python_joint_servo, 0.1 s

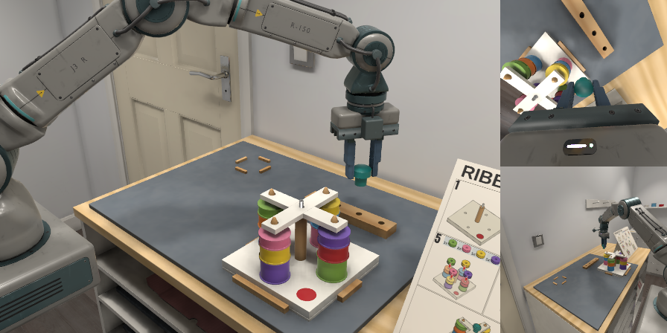R joints 30 49 -12 62 9 69 -96, 587 -386 185, -1 -2 -100, 82 -58 1, 35. Torso joints 574. Base. Camera -144 -839 597, 63 65 -43, 71 -71 -3
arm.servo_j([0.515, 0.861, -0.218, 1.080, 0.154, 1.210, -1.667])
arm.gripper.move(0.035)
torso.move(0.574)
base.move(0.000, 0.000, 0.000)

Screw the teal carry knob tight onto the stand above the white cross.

arm.servo_j([0.536, 0.758, -0.186, 1.206, 0.116, 1.187, -1.835])
arm.gripper.move(0.025)
